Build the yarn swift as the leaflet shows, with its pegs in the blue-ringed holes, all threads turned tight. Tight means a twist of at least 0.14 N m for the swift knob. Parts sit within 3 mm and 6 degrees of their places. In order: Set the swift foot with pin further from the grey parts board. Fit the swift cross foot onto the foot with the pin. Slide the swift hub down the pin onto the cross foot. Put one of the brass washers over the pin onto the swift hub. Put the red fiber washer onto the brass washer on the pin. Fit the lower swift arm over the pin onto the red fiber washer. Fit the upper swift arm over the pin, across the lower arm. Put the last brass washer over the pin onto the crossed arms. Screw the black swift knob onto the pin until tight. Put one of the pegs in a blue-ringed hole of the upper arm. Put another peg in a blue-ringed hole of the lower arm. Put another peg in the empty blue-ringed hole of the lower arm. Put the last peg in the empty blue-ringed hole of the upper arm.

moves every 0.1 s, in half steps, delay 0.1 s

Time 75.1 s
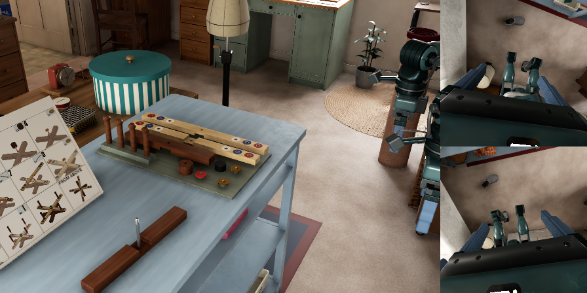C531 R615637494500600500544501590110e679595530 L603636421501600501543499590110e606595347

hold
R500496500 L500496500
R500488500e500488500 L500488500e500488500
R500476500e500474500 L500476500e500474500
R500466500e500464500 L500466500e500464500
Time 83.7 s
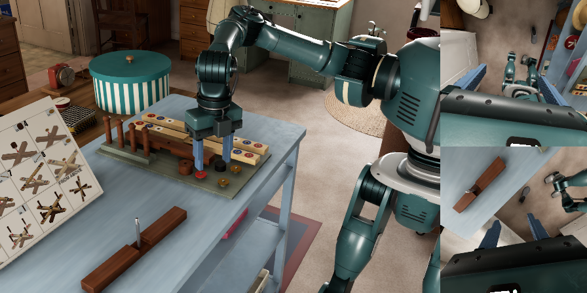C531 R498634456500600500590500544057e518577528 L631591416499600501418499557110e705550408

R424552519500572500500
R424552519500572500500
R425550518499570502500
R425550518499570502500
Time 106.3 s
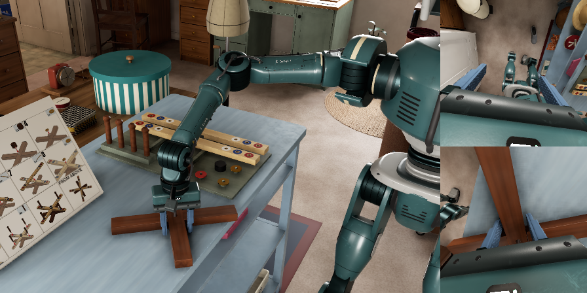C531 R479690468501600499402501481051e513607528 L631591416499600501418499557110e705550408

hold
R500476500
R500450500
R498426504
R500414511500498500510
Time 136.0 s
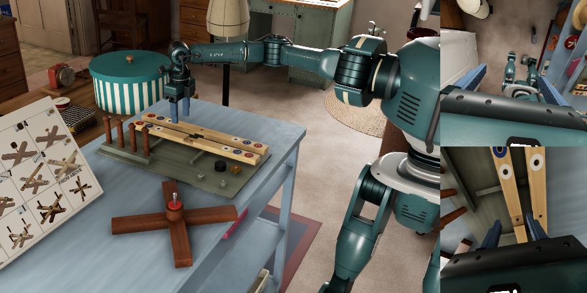C531 R474667578501600499549501587053e548613590 L631591416499600501418499557110e705550408

hold
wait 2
R503518499
R503536499
R502552501
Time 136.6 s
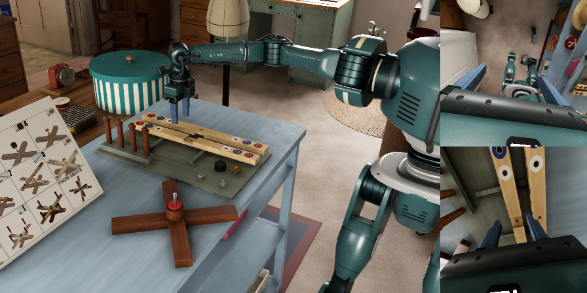C531 R474669578500600499549500587053e548613590 L631591416499600501418499557110e705550408

R502558501
R500552500e503514497
R500540500
R500532500
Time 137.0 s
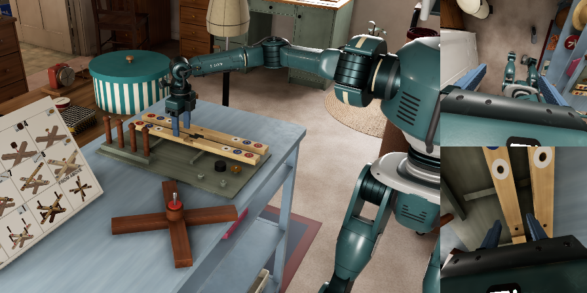C531 R475680578500600499549500587053e547615589 L631591416499600501418499557110e705550408

R500526500
R500516500
hold
hold
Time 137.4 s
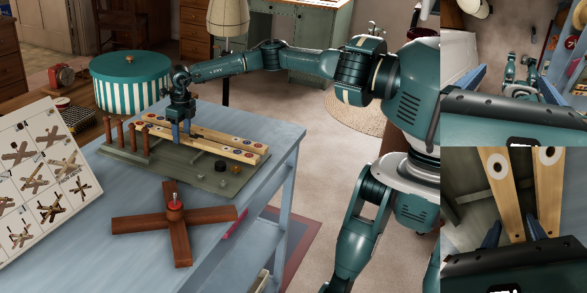C531 R475686578501600500549500587053e547616588 L631591416499600501418499557110e705550408

R501498498499500502460
R500500500499500502460
R500500500500500500460
R500500500500500500460
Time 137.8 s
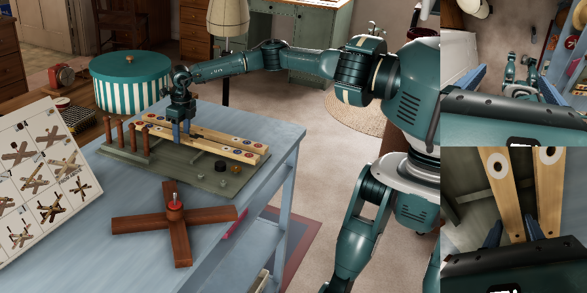C531 R475686578500600499549501587044e547616589 L631591416499600501418499557110e705550408

R500500500500500500464
hold
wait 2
R500478500
R500452500
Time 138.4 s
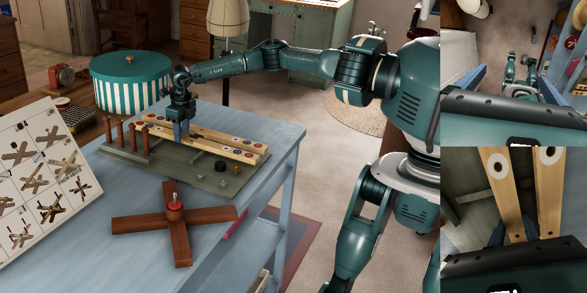C531 R475686578500600499549501587035e547616589 L631591416499600501418499557110e705550408

R501426498e508494506
R502408496
R499400487
R499406471
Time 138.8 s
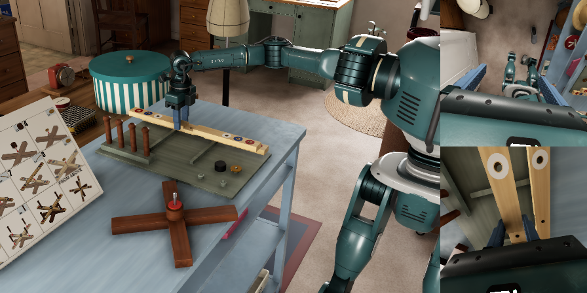C531 R475671578499600499549501587035e549614590 L631591416499600501418499557110e705549408

R497432442501494498500e481492488
R495460417501488498500
R491482400500488500500
R492498397498488499500
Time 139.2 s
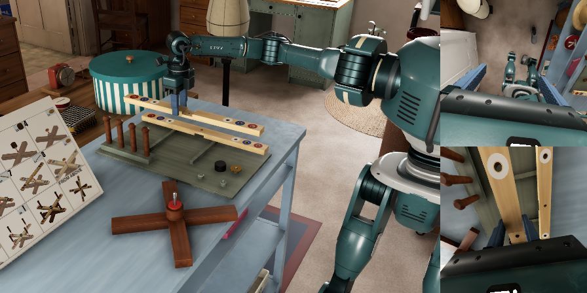C531 R474656566500600500545500589035e545611588 L631591416499600501418499557110e705549408

R494504397498488499500
R494502397500488500500e460490465
R493502395500488500500e458490460
R493502395498488499500e457490453
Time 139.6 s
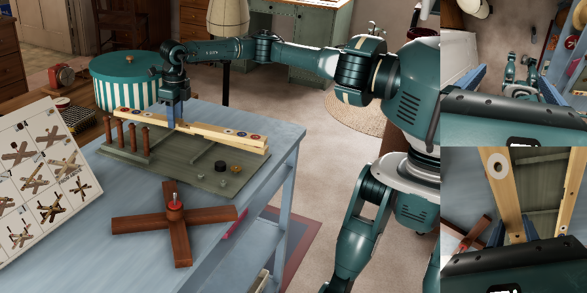C531 R472656544500600500537500593035e537608581 L631591416499600501418499557110e705550408

R494504397498488499500
R492502397498488499500
R494502397500490500500
R493502395500490500500
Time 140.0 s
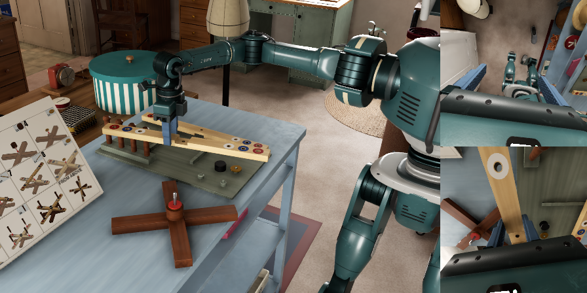C531 R471657521500600499529500596035e527604570 L631591416499600501418499557110e705550408

R494504397500488500500
R494504399498488499500
R494504408497488501500
R496508424500490500500
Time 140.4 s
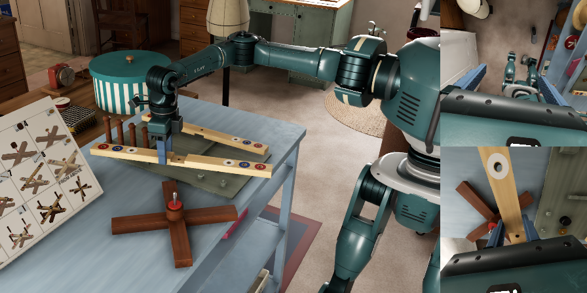C531 R469658498500600500521500598035e519601554 L631591416499600501418499557110e705550408

R497520451500494500500
R499530473
R501520494
R500506500
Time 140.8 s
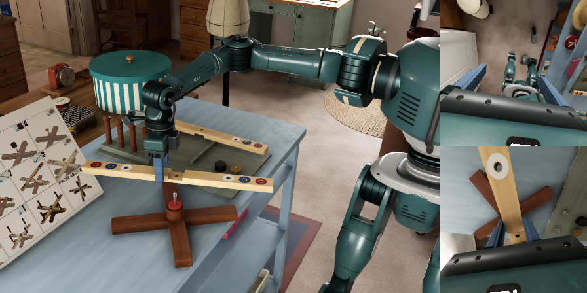C531 R468662486500600500516500599035e515601544 L631591416499600501418499557110e705550408

hold
hold
hold
R499498482
R497500466
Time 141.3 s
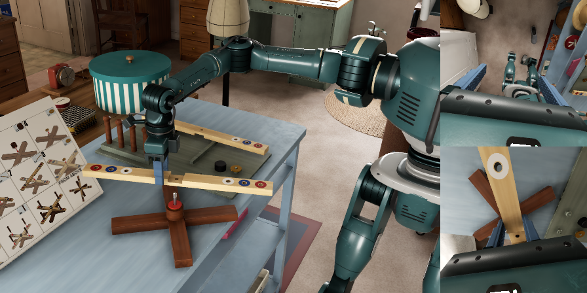C531 R468663486500600499516501599035e515601544 L631591416499600501418499557110e705550408

R497508466501500498500
R497514477
R498518488
R501520498
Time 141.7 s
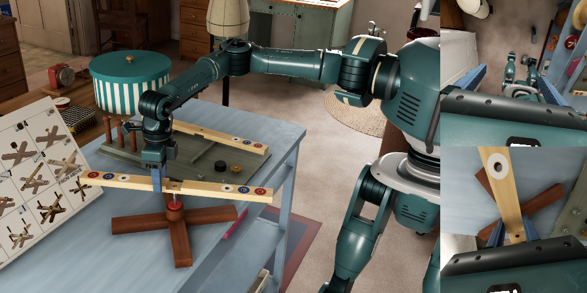C531 R468665480501600500516500599035e514601538 L631591416499600501418499557110e705550408

R502512501
hold
hold
R500506500
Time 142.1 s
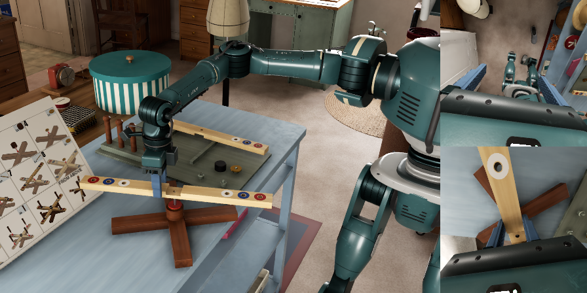C531 R468668480500600500516500599035e514602537 L631591416499600501418499557110e705550408

R500512500
R500514500
R500512500e501498498
R500508500e503496499
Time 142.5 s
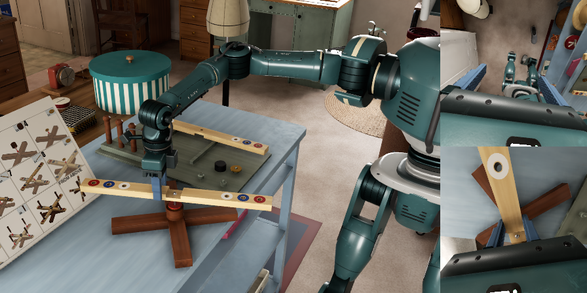C531 R468670480501600500516500599035e514603537 L631591416499600501418499557110e705550408

Re501496498
hold
hold
R501498498
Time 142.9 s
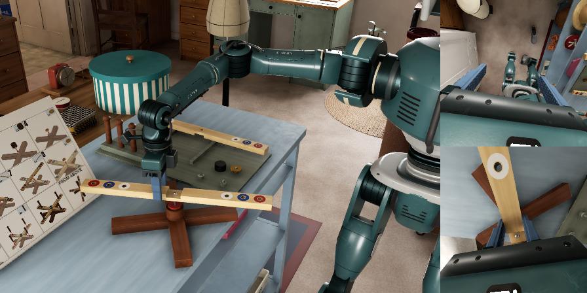C531 R468670480501600499516501599035e514602536 L631591416499600501418499557110e705550408

R501492498
R501498498
R502508501
R500508500
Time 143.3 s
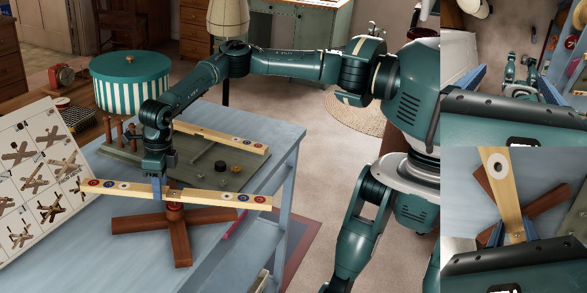C531 R468670479500600500516500599035e514601536 L631591416499600501418499557110e705550408

hold
hold
R502498501
R501492503
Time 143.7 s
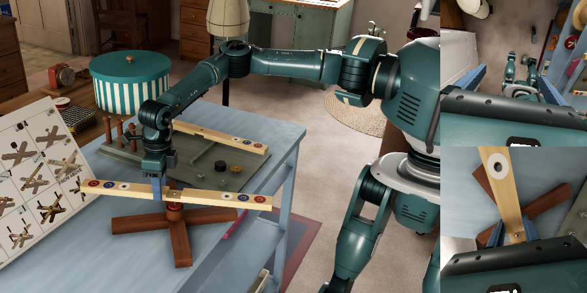C531 R468670479501600500516500599035e514602536 L631591416499600501418499557110e705550408

R502498501
R500506500
R500508500
R500506500
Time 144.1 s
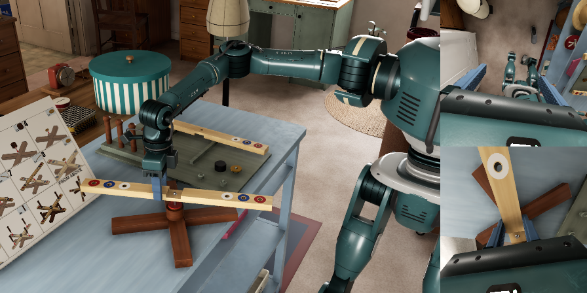C531 R468670480501600500516500599035e514602537 L631591416499600501418499557110e705550408

hold
hold
R502498501
R502492501
R502496501
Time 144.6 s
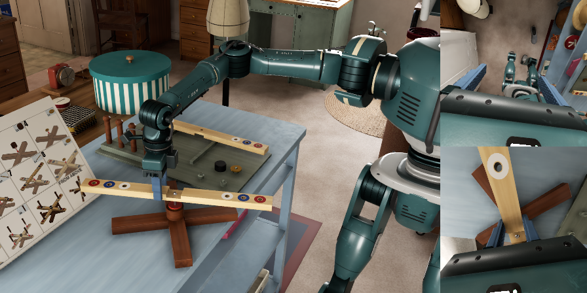C531 R468670480500600500516500599035e514602537 L631591416499600501418499557110e705550408

R502506501
R502510501500500500500
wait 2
R500498500
R501492498
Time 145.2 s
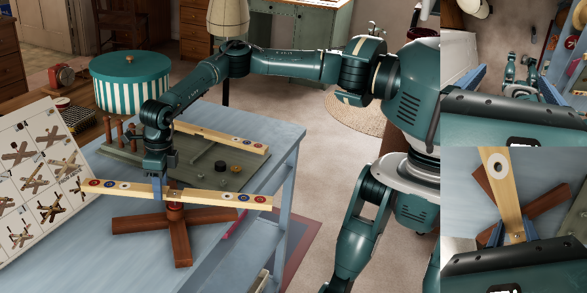C531 R468670480500600499516501599035e514602537 L631591416499600501418499557110e705550408

R501498498
R501506498
R500508500
R500506500
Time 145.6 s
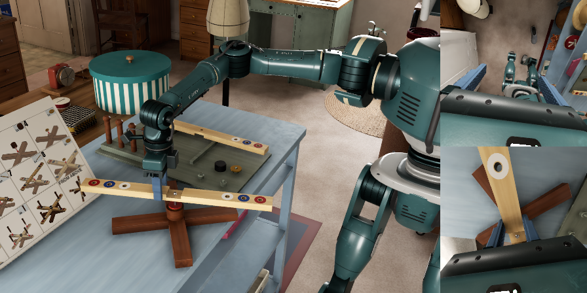C531 R468670480500600500516500599035e514602537 L631591416499600501418499557110e705550408

hold
hold
R500498500
R498492499
R498498499
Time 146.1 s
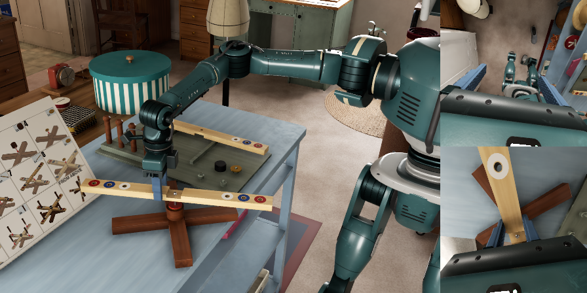C531 R468670479500600500516500599035e514602537 L631591416499600501418499557110e705550408

R500506500
R502508501
hold
hold
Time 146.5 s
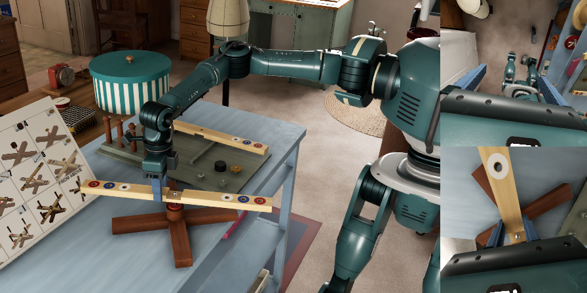C531 R468671479500600500516500599035e514602536 L631591416499600501418499557110e705550408

hold
R500510500
R500520500
R500522500
R500518500
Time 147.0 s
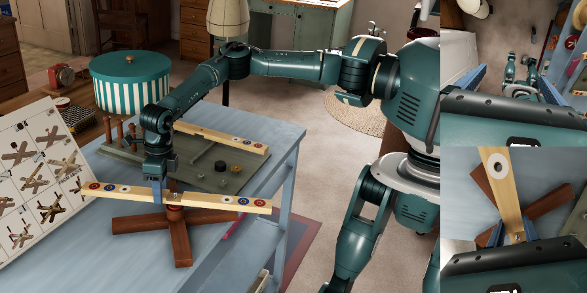C531 R468673479500600500516500599035e514603536 L631591416499600501418499557110e705550408

hold
hold
hold
R500500500499500502512
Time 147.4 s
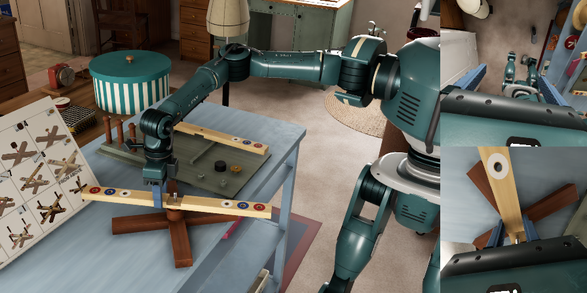C531 R468676479500600500516500599035e514604536 L631591416499600501418499557110e705550408

hold
hold
hold
hold
hold
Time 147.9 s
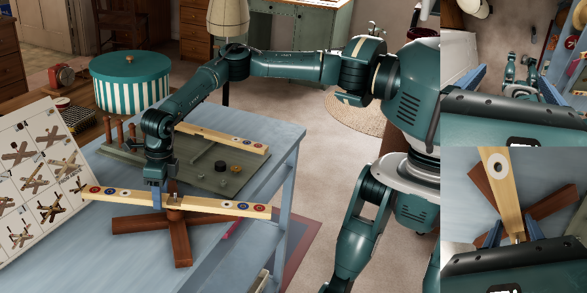C531 R468676479499600499516501599047e514604536 L631591416499600501418499557110e705550408

R500478500
R502454505500500500506
R504446530500502500500
R508454562501506498500
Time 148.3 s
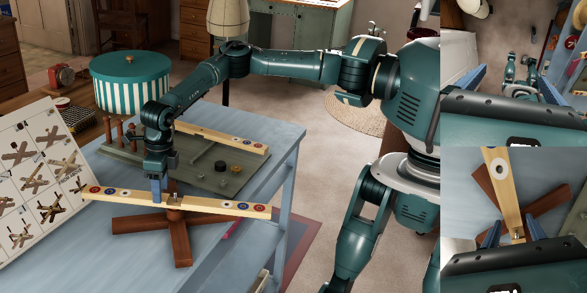C531 R468669481499600499516501599053e514602537 L631591416499600501418499557110e705550408

R511474585501508498500
R512492599500508500500
R514500604500510500500
R513500606500510500500
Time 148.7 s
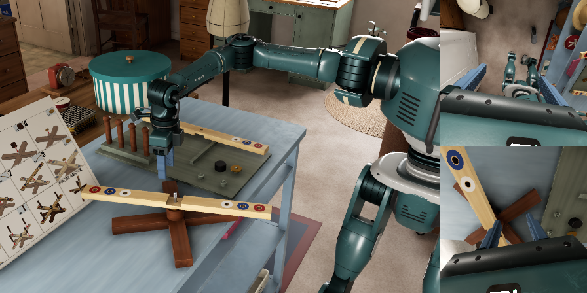C531 R471665500499600500522500598053e518602554 L631591416499600501418499557110e705550408

R514500604501510498500
R514500604501510498500
R514502604500508500500
R512500603500508500500e553518560
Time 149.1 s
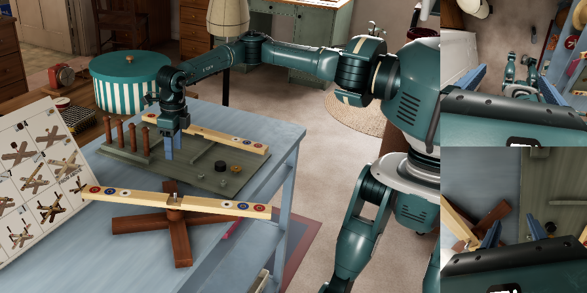C531 R474665523500600499530501596053e528605571 L631591416499600501418499557110e705550408

R513500606501510498500e549524552
R515502602501510498500
R514502604502510501500
R514500604500508500500
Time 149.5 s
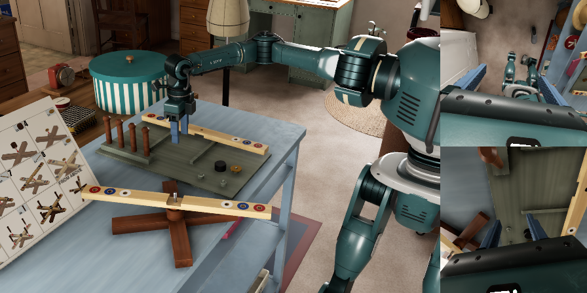C531 R477665546500600499536501593053e539609583 L631591416499600501418499557110e705550408

R514500604501508498500
R513500606501510498500e546512529
R514500604502510501500
R512502603502510501500
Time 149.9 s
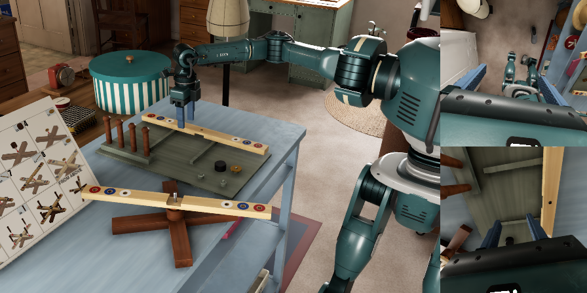C531 R480665569501600499543501590053e549610591 L631591416499600501418499557110e705550408

R513502601500510500500
R512502592500508500500e523504512
R510510568500506500500e517508507
R504516541e506506502
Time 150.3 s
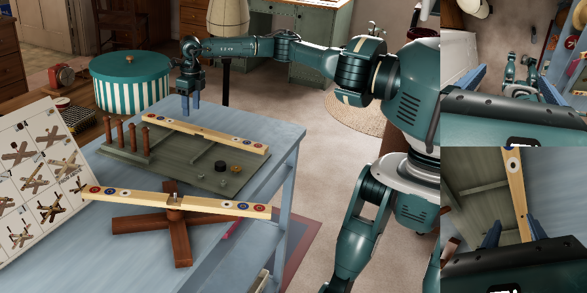C531 R483666590501600499548501588053e556611595 L631591416499600501418499557110e705550408

R502512520
hold
hold
hold
R498518499
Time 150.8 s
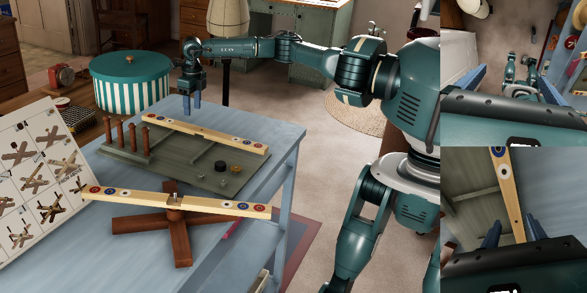C531 R483668593500600499549501587053e557612595 L631591416499600501418499557110e705550408

R498536499
R498550499
R500556500e495520496
R500552500
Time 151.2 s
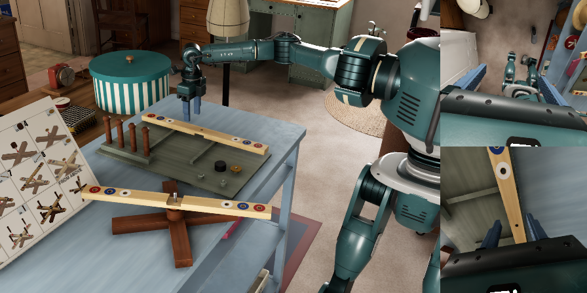C531 R483675593501600499549501587053e557613595 L631591416499600501418499557110e705550408

R500540500
R500532500
R500526500
R500514500
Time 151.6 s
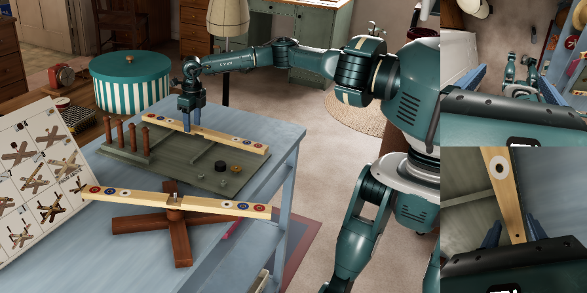C531 R483684593501600499549501587053e556616594 L631591416499600501418499557110e705550408

R500504500
hold
R500500500502500501460
R500500500502500501460
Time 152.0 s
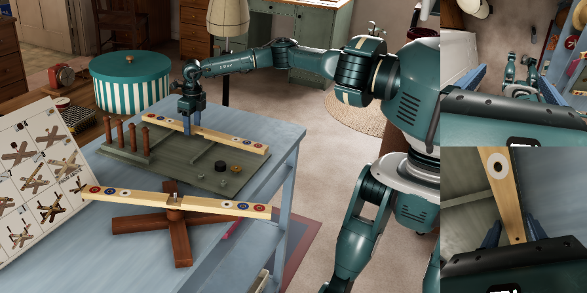C531 R483686593501600499549501587053e556616594 L631591416499600501418499557110e705550408

R500500500500500500460
R500500500500500500460
R500500500500500500464
hold
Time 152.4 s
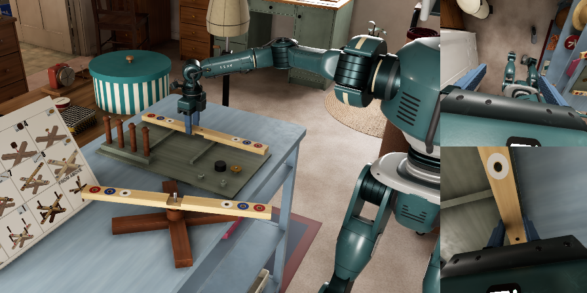C531 R483686593500600500549500587035e556616594 L631591416499600501418499557110e705550408

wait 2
R501478498
R500456489500502500500
R502450464498512499500e503492503
R503454438498522499500e502498501
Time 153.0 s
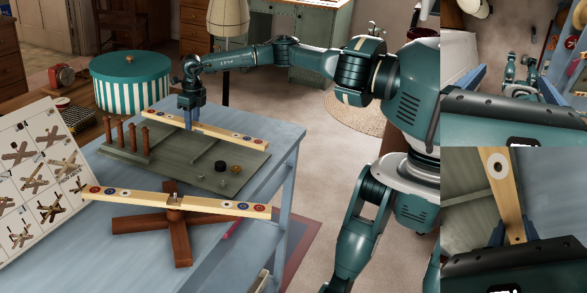C531 R483680591500600500551500586035e556614595 L631591416499600501418499557110e705550408

R502466416500528500500e494496498
R501476402500530500500e483496493
R502482399498532499500e479500489
R503480397498532499500e471496485
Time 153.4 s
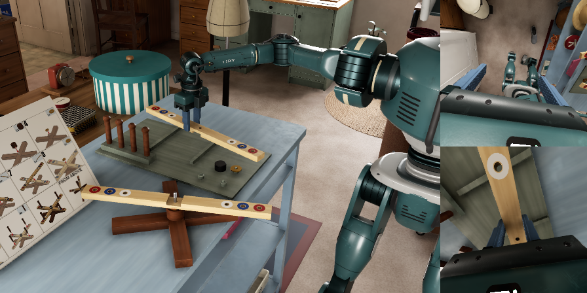C531 R483674573500600500568500573035e555614594 L631591416499600501418499557110e705550408

R503480397499532497500e463496480
R503480397499534497500
R501480396498534499500
R502482399500532500500
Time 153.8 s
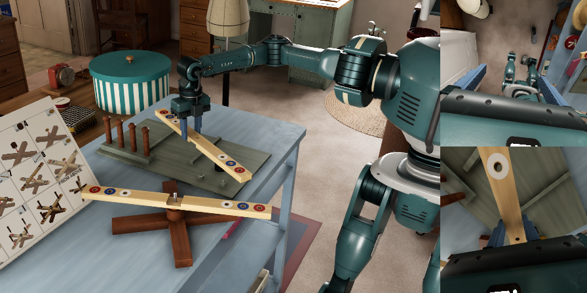C531 R484669550501600500585500553035e548613590 L631591416499600501418499557110e705550408

R502482399500532500500
R503480397498534499500
R504480399498532499500
R502480399497532501500
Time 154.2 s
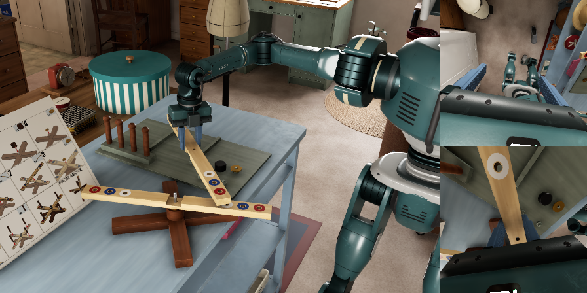C531 R484665528501600500595499530035e538609582 L631591416499600501418499557110e705550408

R502482399497532501500
R503480397498534499500
R502480399498534499500
R503480403500532500500
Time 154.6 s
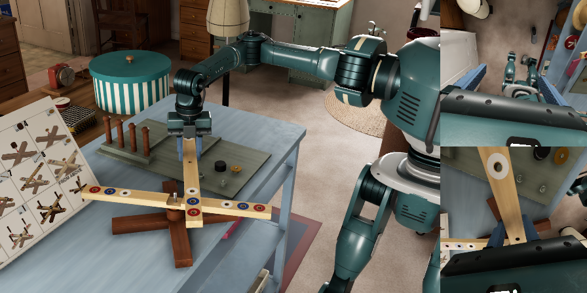C531 R485661505501600500600499505035e527604570 L631591416499600501418499557110e705550408

R502486414500530500500
R502494431498526499500e477482447
R502510455497514501500e486486466
R500522474497504501500
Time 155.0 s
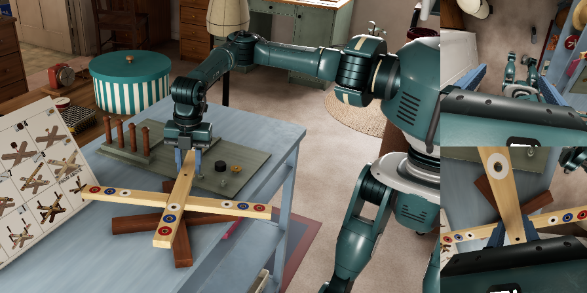C531 R485659488501600500599499484035e519600556 L631591416499600501418499557110e705550408

R500520489
hold
hold
hold
hold
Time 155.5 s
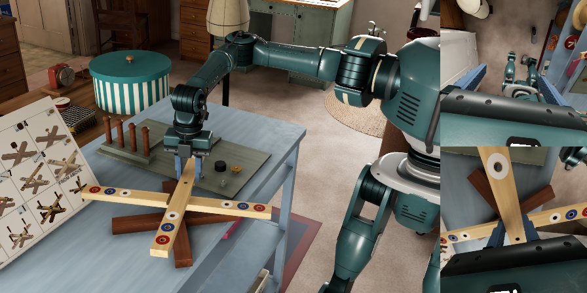C531 R486663486500600499599499484035e518600553 L631591416499600501418499557110e705550408

R483506504
R466516507
R466522507497500501500
R479522504
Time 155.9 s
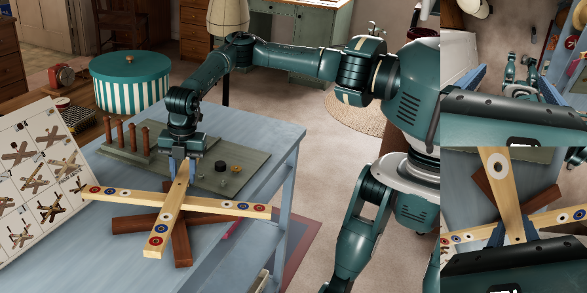C531 R481665487501600499599499484035e518600552 L631591416499600501418499557110e705550408

R490522502
R497522501
R500514500
hold
